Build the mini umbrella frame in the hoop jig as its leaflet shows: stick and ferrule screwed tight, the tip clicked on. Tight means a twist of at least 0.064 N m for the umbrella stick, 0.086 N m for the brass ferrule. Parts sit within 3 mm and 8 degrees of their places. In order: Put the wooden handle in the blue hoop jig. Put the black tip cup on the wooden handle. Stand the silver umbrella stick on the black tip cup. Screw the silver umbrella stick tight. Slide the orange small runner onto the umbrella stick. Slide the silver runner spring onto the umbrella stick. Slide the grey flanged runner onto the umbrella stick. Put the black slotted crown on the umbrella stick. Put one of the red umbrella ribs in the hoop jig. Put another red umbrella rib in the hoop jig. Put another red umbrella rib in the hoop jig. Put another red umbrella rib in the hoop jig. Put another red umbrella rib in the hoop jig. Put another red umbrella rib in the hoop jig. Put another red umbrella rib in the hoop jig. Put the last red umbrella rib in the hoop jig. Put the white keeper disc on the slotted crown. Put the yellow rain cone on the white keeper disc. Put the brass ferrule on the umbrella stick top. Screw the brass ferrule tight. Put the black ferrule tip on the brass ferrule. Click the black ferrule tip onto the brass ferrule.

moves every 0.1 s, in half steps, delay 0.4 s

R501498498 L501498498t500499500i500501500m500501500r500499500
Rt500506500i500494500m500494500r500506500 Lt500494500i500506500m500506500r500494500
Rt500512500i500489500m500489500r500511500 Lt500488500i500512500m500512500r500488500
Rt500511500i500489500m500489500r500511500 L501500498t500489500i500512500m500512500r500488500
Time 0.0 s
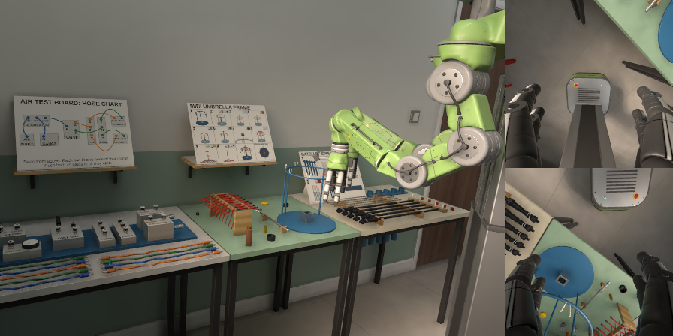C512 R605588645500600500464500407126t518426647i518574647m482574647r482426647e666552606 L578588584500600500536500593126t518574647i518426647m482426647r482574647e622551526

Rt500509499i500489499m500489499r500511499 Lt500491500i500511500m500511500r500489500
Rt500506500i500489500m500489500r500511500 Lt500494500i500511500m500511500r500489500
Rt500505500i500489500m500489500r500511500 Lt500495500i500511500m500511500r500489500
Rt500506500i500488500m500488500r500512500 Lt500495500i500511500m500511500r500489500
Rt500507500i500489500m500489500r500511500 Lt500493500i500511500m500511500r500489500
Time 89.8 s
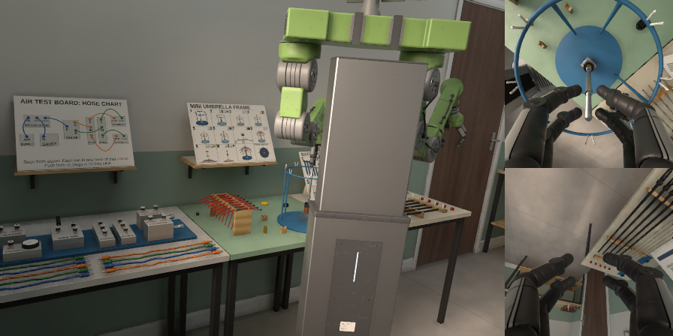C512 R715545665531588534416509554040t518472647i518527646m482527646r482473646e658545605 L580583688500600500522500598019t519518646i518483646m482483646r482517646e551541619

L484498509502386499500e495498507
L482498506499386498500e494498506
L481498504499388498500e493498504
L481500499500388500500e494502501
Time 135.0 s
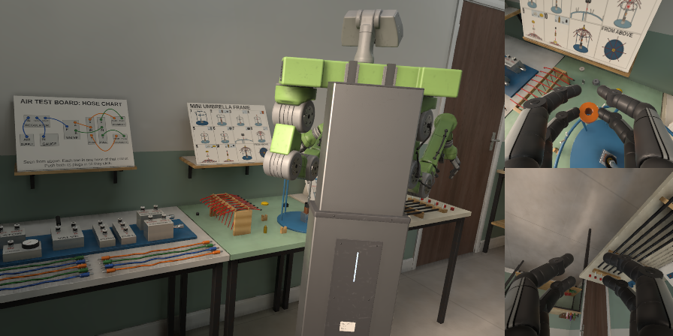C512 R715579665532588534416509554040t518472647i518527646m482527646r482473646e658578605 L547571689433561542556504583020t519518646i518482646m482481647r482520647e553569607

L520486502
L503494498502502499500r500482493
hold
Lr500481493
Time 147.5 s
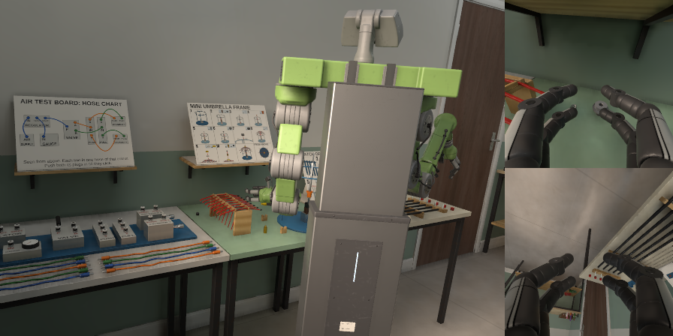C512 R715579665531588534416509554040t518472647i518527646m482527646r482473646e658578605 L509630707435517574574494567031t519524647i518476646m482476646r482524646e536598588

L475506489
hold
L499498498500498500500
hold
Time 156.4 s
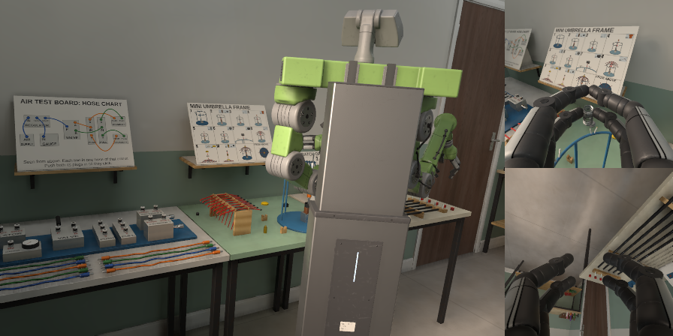C512 R715579665532588534416509554040t518472647i518527646m482527646r482473646e658578605 L559559686417512554554499584000t519506646i518493646m482486647r482513647e558583603

L506498499
hold
hold
hold
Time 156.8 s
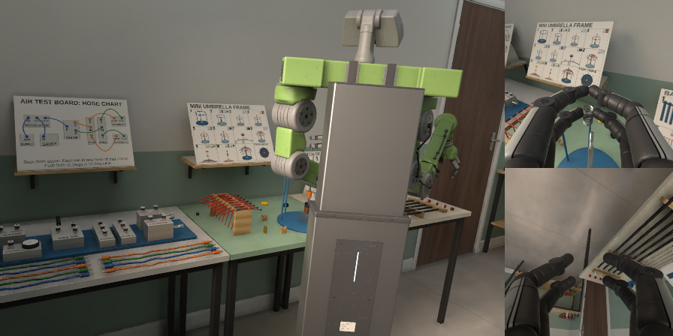C512 R715579665531588534416509554040t518472647i518527646m482527646r482473646e658578605 L574558689422517560561500579000t519506646i518493646m482486647r482513647e567578606

hold
L501502497
L505506497
L507510496
L507514496
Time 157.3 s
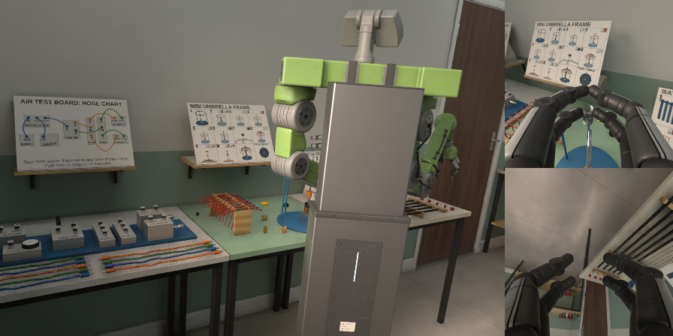C512 R715579665531588534416509554040t518472647i518527646m482527646r482473646e658578605 L574558689423518561562500579000t519506646i518493646m482486647r482513647e567578606

L504518495
L501522497
L499526498
L497528499
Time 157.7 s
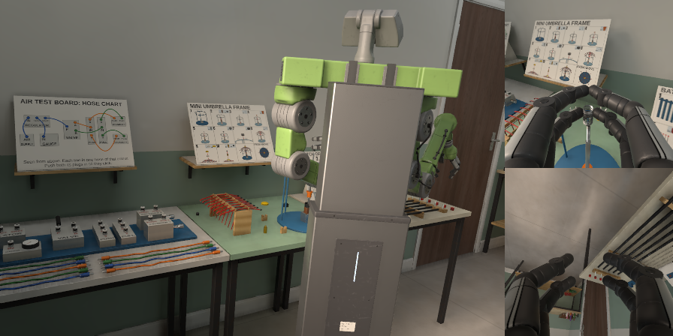C512 R715579665531588534416509554040t518472647i518527646m482527646r482473646e658578605 L575560688423518561562500579000t519506646i518493646m482486647r482513647e568578606

L496530498
L496530498
L498522497
L499514498
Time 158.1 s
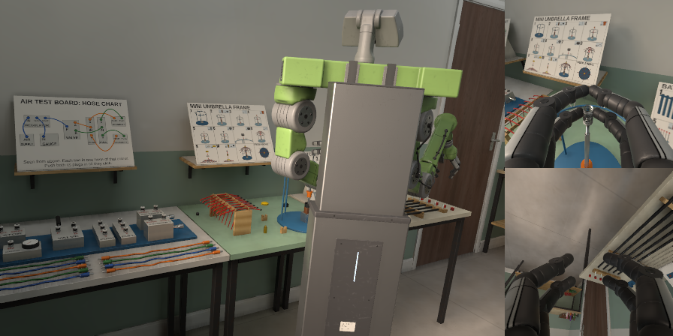C512 R715579665531588534416509554040t518472647i518527646m482527646r482473646e658578605 L576565688422518561562500579000t519506646i518493646m482486647r482513647e567579606

hold
hold
hold
hold
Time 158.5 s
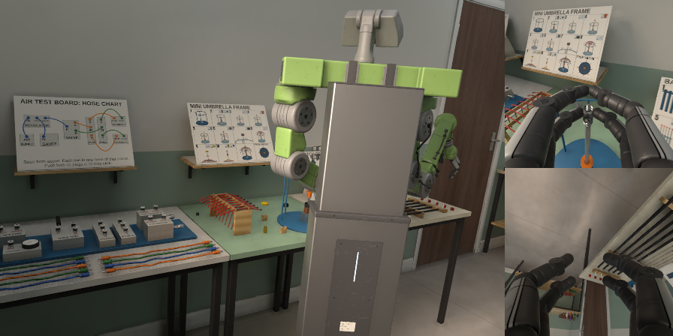C512 R715579665531588534416509554040t518472647i518527646m482527646r482473646e658578605 L576570688422518561562500579000t519506646i518493646m482486647r482513647e566581605

hold
L496500498
hold
L496498498
hold
L498498497
hold
L498500497
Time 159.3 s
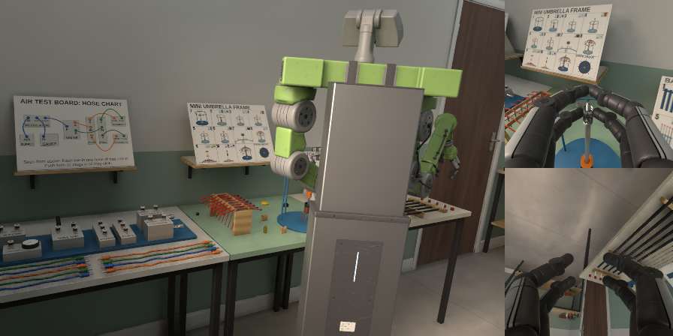C512 R715579665531588534416509554040t518472647i518527646m482527646r482473646e658578605 L576571688423518561562500579000t519506646i518493646m482486647r482513647e566582605

L499502498
L499506498
L499508498
L498508497
L498506497
L498504497
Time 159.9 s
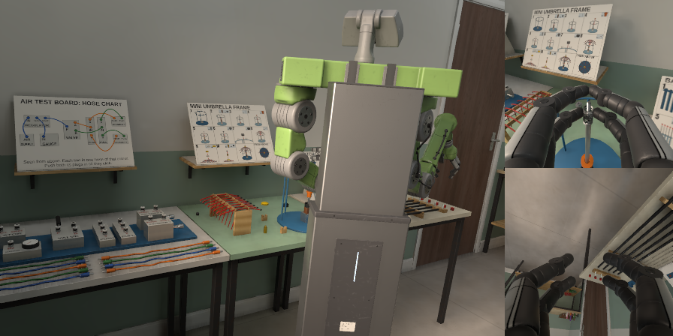C512 R715579665531588534416509554040t518472647i518527646m482527646r482473646e658578605 L576571688423518561562500579000t519506646i518493646m482486647r482513647e566582605

L499504498
hold
hold
hold
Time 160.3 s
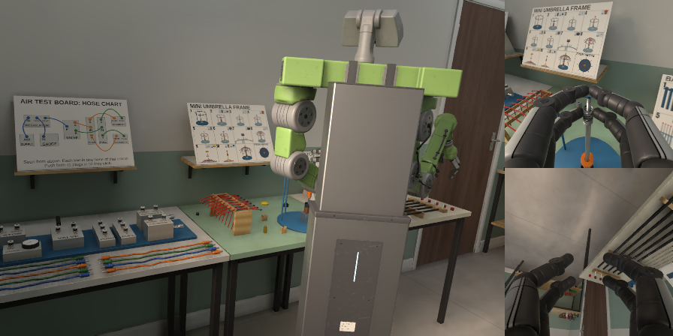C512 R715579665531588534416509554040t518472647i518527646m482527646r482473646e658578605 L576573688423518561562500579000t519506646i518493646m482486647r482513647e566582604

L498508497499500498500
L496520498496500493500
L496534500487500482500t500496498i500505498m500509496r500491496
L492544502477500469500t500492496i500512494m500517493r500484493
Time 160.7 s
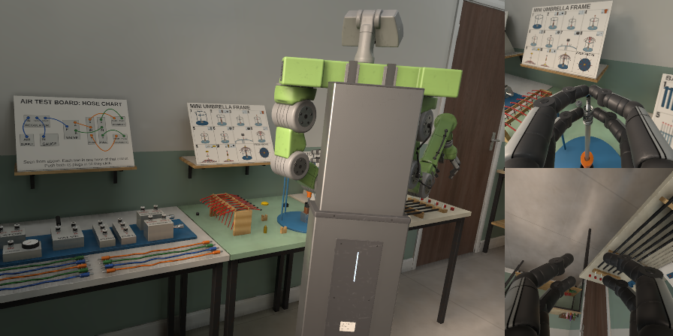C512 R715579665531588534416509554040t518472647i518527646m482527646r482473646e658578605 L576574688423518561562500579000t519506646i518493646m482486647r482513647e566582604

L490550503471500462500t500489494i500515492m500521490r500479490
L489552504467500459500m500521491
L491554505471500462500
L492558502477500469500i500515492
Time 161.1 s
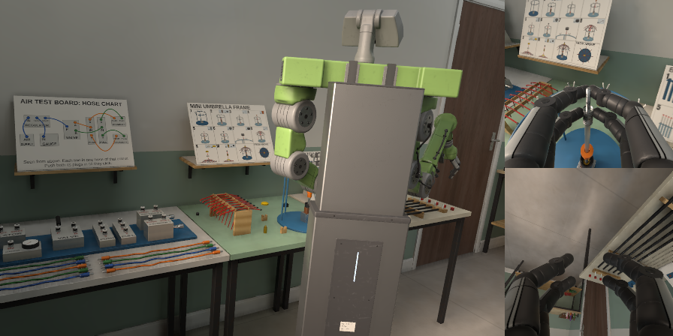C512 R715579665531588534416509554040t518472647i518527646m482527646r482473646e658578605 L576579688425528559562500579000t519503645i518496644m482486646r482513647e565583604

L496562500485500483500
L497562499
L497554499
L498540497t500492496i500512494m500516493r500483493
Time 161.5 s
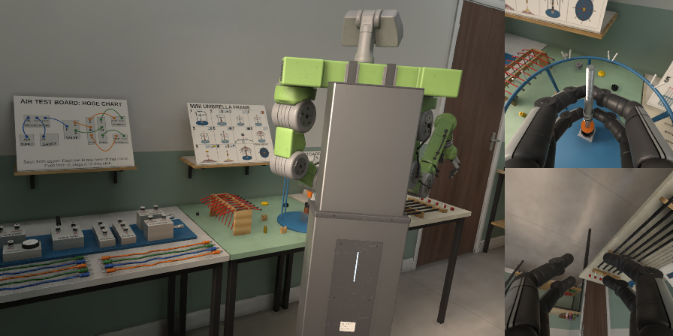C512 R715579665531588534416509554040t518472647i518527646m482527646r482473646e658578605 L575592689437559550562500579000t519505645i518495645m482487646r482512646e563581607

L498522497t500499499i500502499m500506498r500493498
L499510498t500500499i500501500m500505498r500494498
Li500500499r500494498
Lt500499499i500501500m500506498
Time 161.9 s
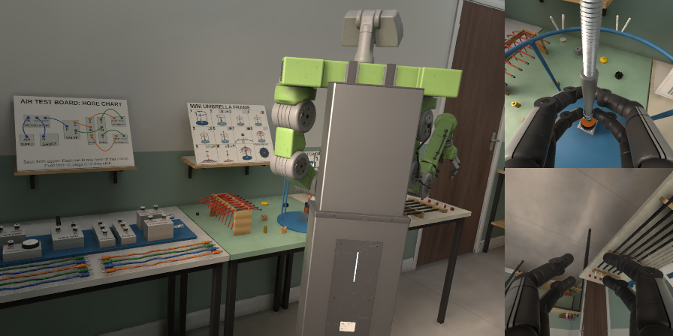C512 R715579665531588534416509554040t518472647i518527646m482527646r482473646e658578605 L574604690439564546561501579000t519505645i518495645m482487646r482512646e561585607

hold
hold
Lt500499500i500500499m500505499r500495498
Lt500506501i500494501m500500499r500501499
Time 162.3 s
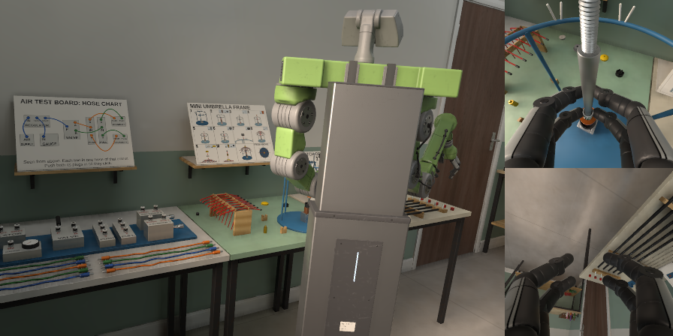C512 R715579665531588534416509554040t518472647i518527646m482527646r482473646e658578605 L574606690439564547561501579000t519507645i518493645m482486647r482513647e560586607

Lt500513501i500487501m500495500r500507500
Lt500514501i500485502m500493500r500508500
Li500489501m500493500r500508500
L496498498m500496500r500504500
Li500499500
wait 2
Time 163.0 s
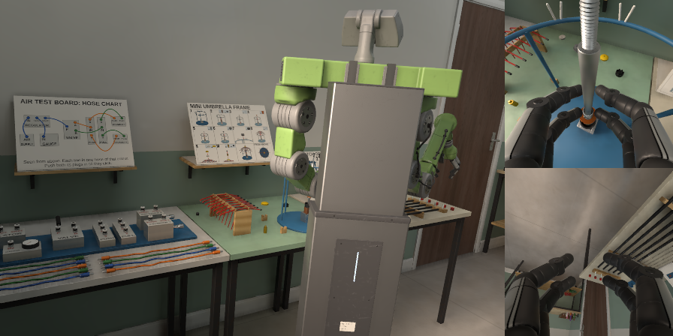C512 R715579665531588534416509554040t518472647i518527646m482527646r482473646e658578605 L574607690439564547562501579019t519518647i518483646m482482647r482518647e560586607

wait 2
L499498498
L499494498
L499486498
L497474499
L496460500
L489442504t500505500i500495500m500495500r500505500
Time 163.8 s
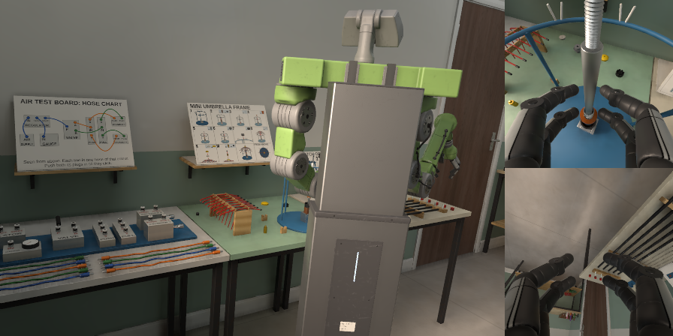C512 R715579665531588534416509554040t518472647i518527646m482527646r482473646e658578605 L574606690439564547562501579028t519522647i518478647m482478647r482522647e560586607

L478428510499502498500t500511500i500489500m500489500r500511500
L467418519
L457412525499502498500
L448416530499506498500
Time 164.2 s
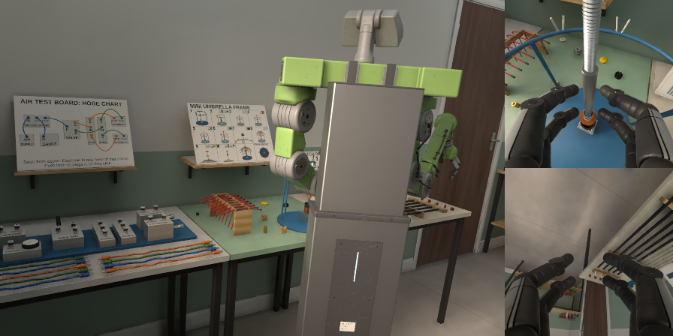C512 R715579665531588534416509554040t518472647i518527646m482527646r482473646e658578605 L574601690440564547562500579028t519522647i518478647m482478647r482522647e561584607

L437428535500510500500
L427448534501514502500
L418470530503518501500
L422490520503518501500
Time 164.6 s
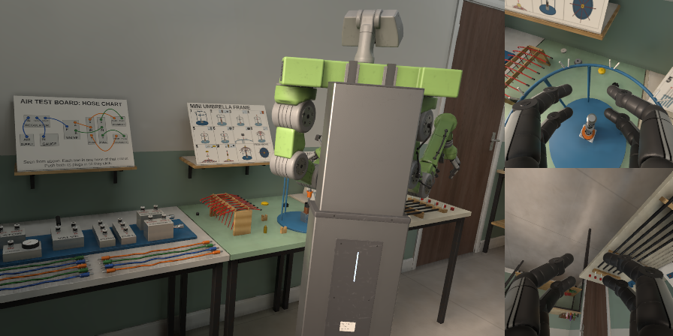C512 R715579665531588534416509554040t518472647i518527646m482527646r482473646e658578605 L568585694441566547563500578048t519532647i518468647m482468647r482532647e561578611

L438500513503514501500
L465502507501510502500
L487500501
L496500498
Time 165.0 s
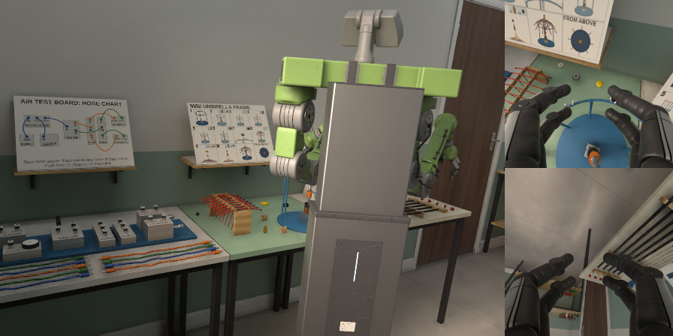C512 R715579665531588534416509554040t518472647i518527646m482527646r482473646e658578605 L554574701446566553570500571049t519533647i518467647m482467647r482533647e555577614

hold
hold
hold
L497498499
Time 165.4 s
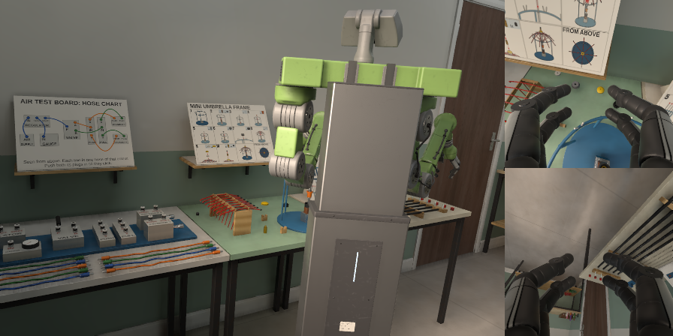C512 R715579665531588534416509554040t518472647i518527646m482527646r482473646e658578605 L545574704450565557575501566049t519533647i518467647m482467647r482533647e550580613

R498488497 L499488498
R499472498e501476502 L499474498e501476502
R499456498e501458502 L498458497e500460500
R496444498e501448502 L496444498e500450500
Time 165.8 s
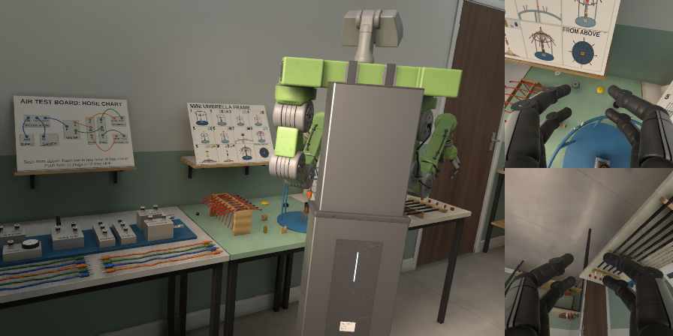C512 R715579665531588534416509554040t518472647i518527646m482527646r482473646e658578605 L545574704450565557575501566049t519533647i518467647m482467647r482533647e550580612

R495444496e501448502 L498444497e501450502
R496448498e501450502 L498448497e501450502
R499454498e501454502 L499454498e500454500
R499462498e500462500 L497462499e499460498
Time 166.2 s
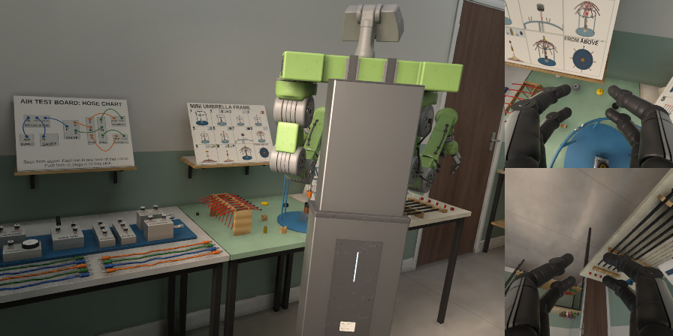C512 R715572665532588534416509554040t518472647i518527646m482527646r482473646e658574605 L545568704450565557575501566049t519533647i518467647m482467647r482533647e550575613

R499476498e499476498 L497478499e498474497
hold
hold
hold
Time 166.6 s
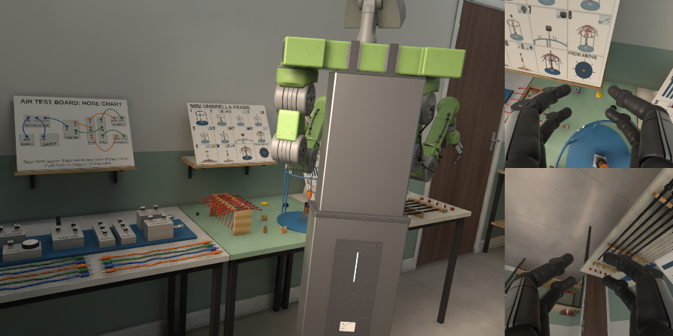C512 R715562665531589534416509554040t518472647i518527646m482527646r482473646e658563605 L545557704450565557575500566049t519533647i518467647m482467647r482533647e551565613

hold
L496500498
L488510495500502496500
L475526496498506489500
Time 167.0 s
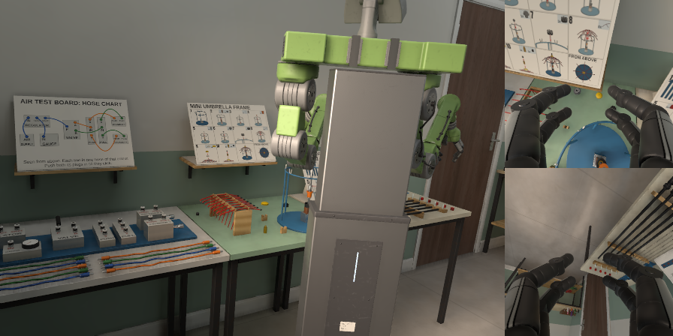C512 R715560665531588534416509554040t518472647i518527646m482527646r482473646e658560605 L545556704450565557575501566049t519533647i518467647m482467647r482533647e550561613

L457546498495510484500
L444564496491512477500
L440578493488514472500
L446584490485516470500
L454590485482518469500
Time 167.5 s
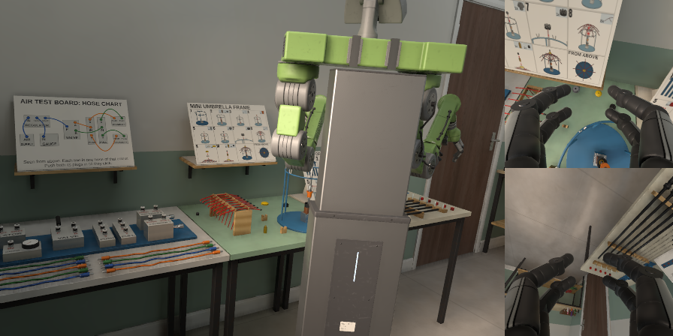C512 R715560665531588534416509554040t518472647i518527646m482527646r482473646e658560605 L543558704453567558577498564049t519533647i518467647m482467647r482533647e548563611

L461594486482516469500
L465598492487512478500
L466596501497508490500
L467596510510502506500
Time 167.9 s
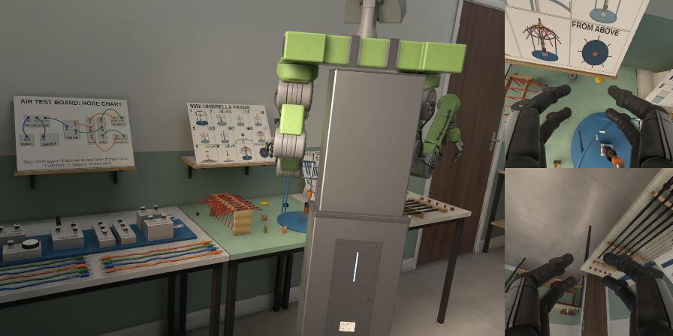C512 R715560665531588534416509554040t518472647i518527646m482527646r482473646e658560605 L531577702475581554582488556050t519533647i518467647m482467647r482533647e539569606

L468596516522498517500
L467594522528496523500
L468594524529494525500
L466596525530494524500
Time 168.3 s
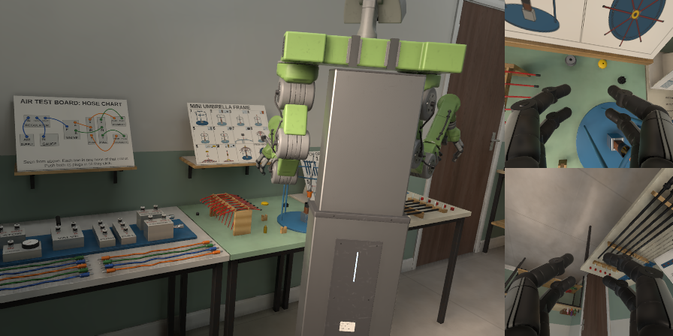C512 R715560665531588534416509554040t518472647i518527646m482527646r482473646e658560605 L525598702490586550584481550050t519533647i518467647m482467647r482533647e534575602

L467596526529496525500
L466588529525500523500
L464576537517502520500
L458554550505508516500
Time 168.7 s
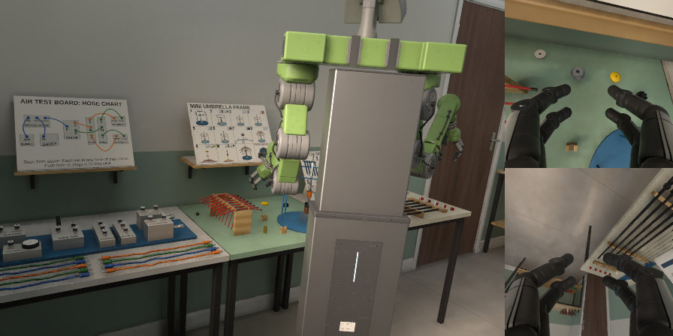C512 R715560665531588534416509554040t518472647i518527646m482527646r482473646e658560605 L518615707477576561585485550050t519533647i518467647m482467647r482533647e534582592

L455530561491512512500
L462510555485512506500
L475502540488510503500
L488498519494506501500
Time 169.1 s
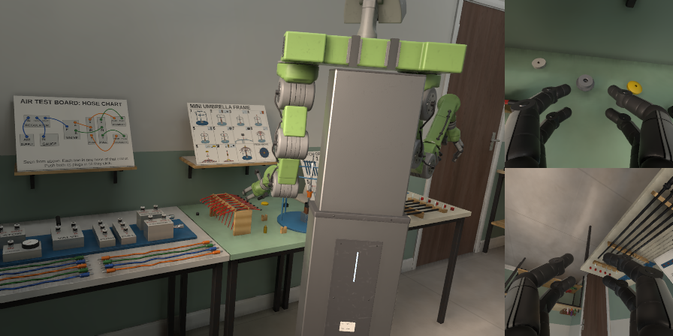C512 R715560665531588534416509554040t518472647i518527646m482527646r482473646e658560605 L509636715465560572587492549050t519533647i518467647m482467647r482533647e534585592

L496496505
hold
hold
hold
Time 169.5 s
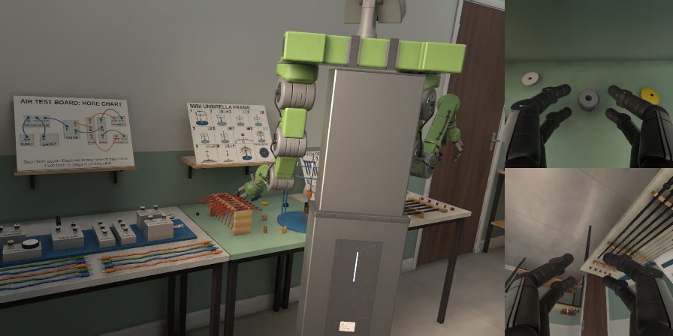C512 R715560666532588534416509554040t518472647i518527646m482527646r482473646e658560605 L502639725468565569590499543050t519533647i518467647m482467647r482533647e532582606

hold
L500500500
L502502499
hold
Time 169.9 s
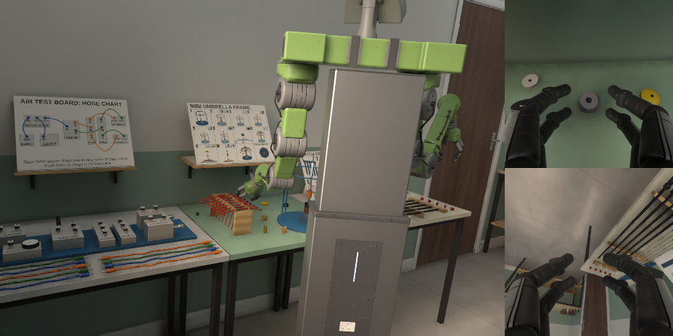C512 R715560665531588534416509554040t518472647i518527646m482527646r482473646e658560605 L502638725468565569591499542050t519533647i518467647m482467647r482533647e531582607

hold
hold
L494502506
L490508515498500501500
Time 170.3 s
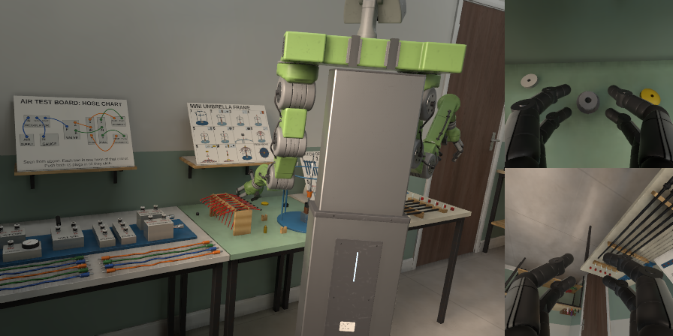C512 R715560665531588534416509554040t518472647i518527646m482527646r482473646e658560605 L502639726468565569591499542050t519533647i518467647m482467647r482533647e531581607

L487514521
L486518524
L488516519
L493508511
L497504502
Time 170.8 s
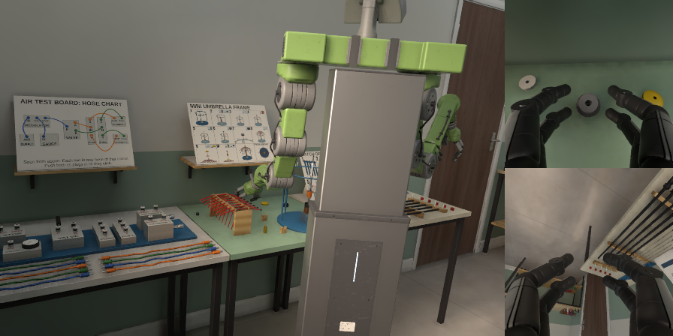C512 R715560665531588534416509554040t518472647i518527646m482527646r482473646e658560605 L501640727468565569591500542050t519533647i518467647m482467647r482533647e531581610

hold
hold
Lt500497500i500503500m500503500r500497500
Lt500491500i500509500m500508500r500491500
